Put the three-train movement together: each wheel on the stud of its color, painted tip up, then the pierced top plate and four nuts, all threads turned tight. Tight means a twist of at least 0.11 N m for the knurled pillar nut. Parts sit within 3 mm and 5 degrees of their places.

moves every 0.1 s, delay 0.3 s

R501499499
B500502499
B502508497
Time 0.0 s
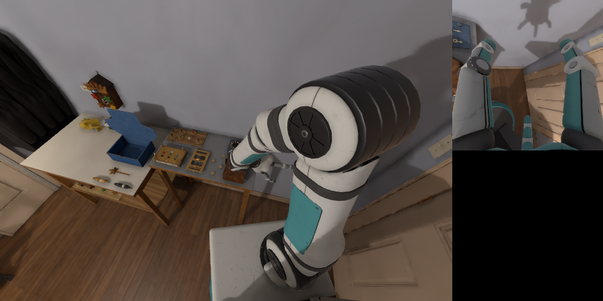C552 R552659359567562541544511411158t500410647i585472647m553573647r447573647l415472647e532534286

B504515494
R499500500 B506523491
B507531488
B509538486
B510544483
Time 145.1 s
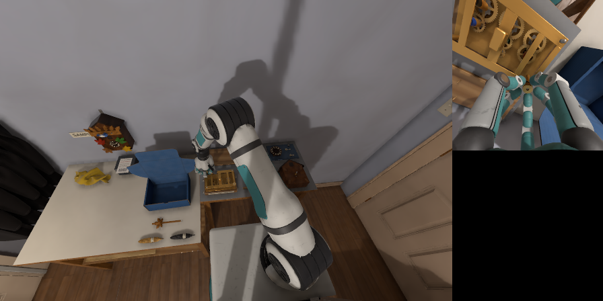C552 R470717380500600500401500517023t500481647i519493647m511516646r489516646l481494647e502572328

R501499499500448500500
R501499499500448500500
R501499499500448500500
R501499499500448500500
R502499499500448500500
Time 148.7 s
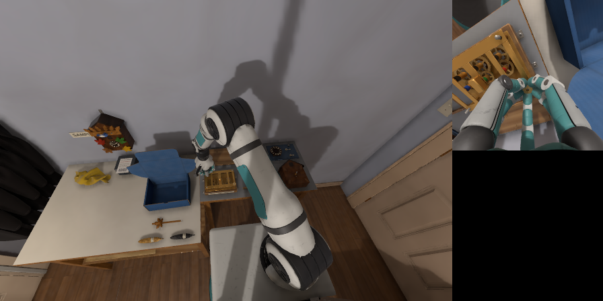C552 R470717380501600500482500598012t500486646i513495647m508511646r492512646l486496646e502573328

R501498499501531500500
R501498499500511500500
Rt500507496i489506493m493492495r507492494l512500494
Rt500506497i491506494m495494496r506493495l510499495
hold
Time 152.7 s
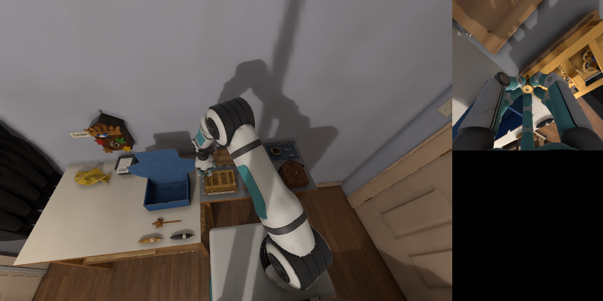C552 R470717380501600500510500400023t500481647i519494647m511516647r488516647l482494646e502572328

hold
R501499500501500500500
hold
R501499499500500500500
R502499499500501500500t500504500i496501500m497496500r502497500l503501501
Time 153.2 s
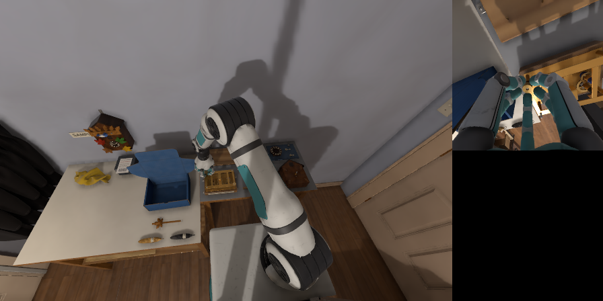C552 R470717380500600500536500407023t500481647i519494647m511516647r488516647l482494646e502572328

R502499499500502500500t500506500i495502500m497495500r503496500l504501501
R501499499500504500500t500506500i495502500m496495500r503496500l505502500
R501499499500508500500t500506499i494502499m496495499r504495499l506502499
R501499499500520500500t500500499i494502499m499499499r501499499
R501499499500537500500t500503499i498501499m497496498r502497499
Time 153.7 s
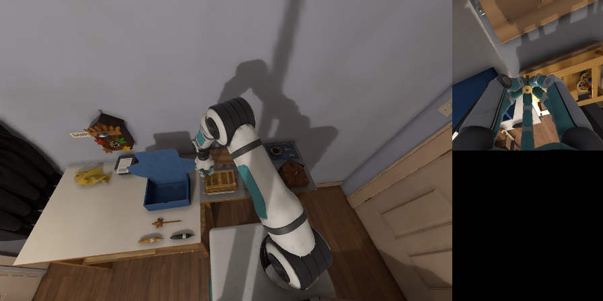C552 R470717380500600500535500406016t500484647i516495647m509513647r490514647l484495648e502572328

R501499499500548500500t500506496i494503496m494493495r504493495l508502495
R501499499500552500500t500510495i490504493m491489493r507489493l512503493
R501499499500552500500t500511494i487505492m490488491r508487491l514504491
R501498499501552500500t500510495i488505493r507487493
R501498499501552500500l514503492
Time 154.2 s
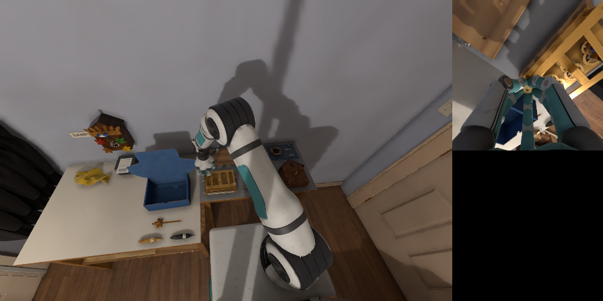C552 R470717380500600500476500403014t500486647i513495647m509511648r492513647l486496647e502572328

R501498500500552501500r506487493
R501498500500552501500
R501498500500552500500
R501498500500552500500
R501498500500552500500
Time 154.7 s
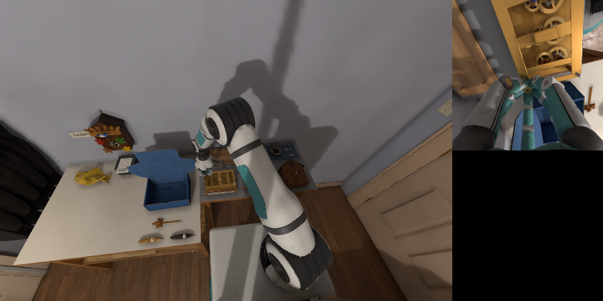C552 R470717380500600500406500465013t500486647i512495647m508511647r492513647l486496647e502572328

R501498500501553500500
R501499500501553500500
R502498500500552501500i489506493m491489492r505487492
R502498500500552501500
R502499500500552500500
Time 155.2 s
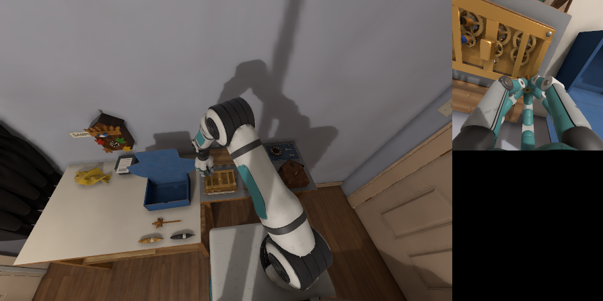C552 R470717380501600500418500558013t500486647i512495647m508511647r492513647l486496647e502572328

R502498500500552500500
R502498500500552500500
R502498500500552500500
R502498499500552500500
R502498499501541500500
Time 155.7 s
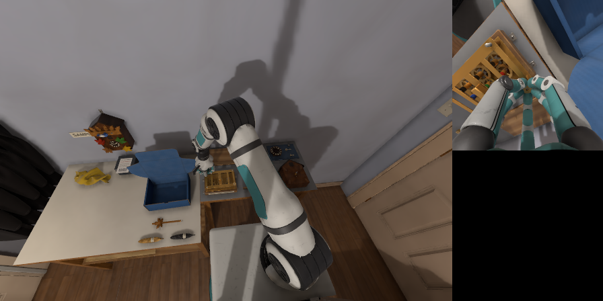C552 R470717380500600500501500600012t500486647i513495647m508511647r492512647l486496647e503572328

R502498499501520500500
R502498499500505500500
hold
hold
R502498499500498500500t500505498i494504497m495495497r503493497l507501497
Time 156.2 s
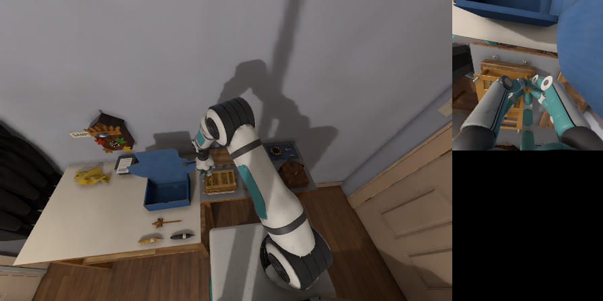C552 R470717380500600500562500578013t500486647i513495647m508511647r492512647l486495647e502572328

R502498499500497500500t500501500i499500500m500499500r500499500l501500500
R502498499500493500500t500499500i501500500m500501500r500501500l499500500
R502499499500487500500m500501499r500501499
R502499499500471500500t500499499i501500499m500501499r499501499l499500499
R502499499500456500500m501501499
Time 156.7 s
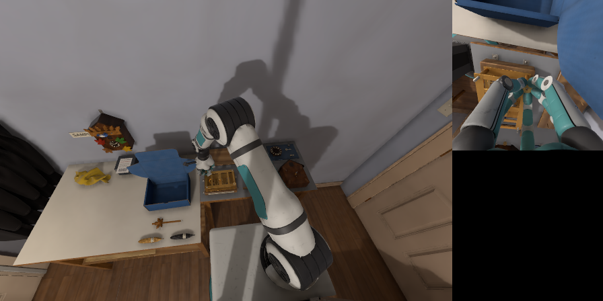C552 R470717380500600500560500580015t500485648i513495647m509512648r491513647l485495648e502572328

R501499499500449500500t500496499i504498499m503503499r497504500l495499499
R501499499500448500500i504498499m503503499r498502500l496499499
R501499499500448500500i504498499l497499500
R501499499500448500500t500499500i502500500m501501500l499500500
R501499499500448500500i500500501
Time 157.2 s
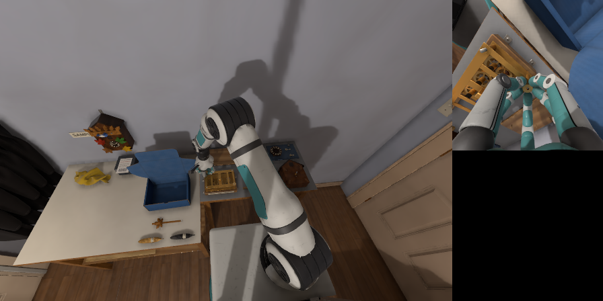C552 R470717380500600500496500600020t500482647i517494646m510514646r489515646l483494646e502572328

R501499499500448500500
R501499499500448500500t500501500
R501499499500448500500
R501499499500448500500
R501498499500448500500
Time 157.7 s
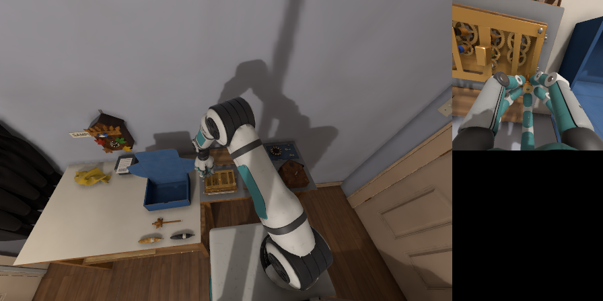C552 R470717380500600500415500553024t500480647i519493647m512516646r489516646l481494646e502572328

R501498499500448500500
R501499499500448500500
R501499499500448500500
R501499500500448500500
R501499500500448500500
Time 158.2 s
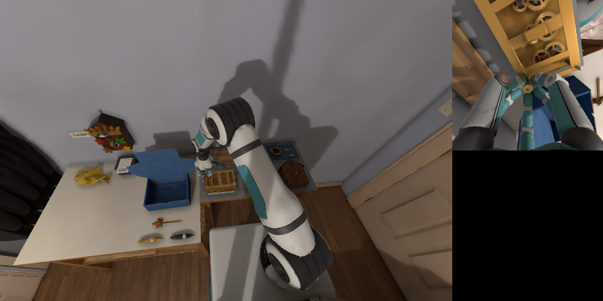C552 R470717380500600500408500460023t500481647i519494647m512516646r489516646l481494646e502572328

R502499499500448500500
R501499499500448501500
R501498499500448501500
R501499499501452500500
R501499499501469500500
